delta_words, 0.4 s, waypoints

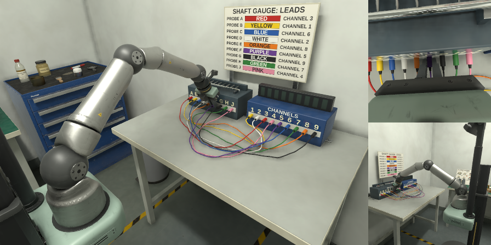R 115 494 1096, 35 86 36, 72 0 -70, 12. Base. Camera 557, -4 47 88, 100 7 0

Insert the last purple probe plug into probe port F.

R left 2 up 2 near 2 tipaway 0 open 15 B500500500
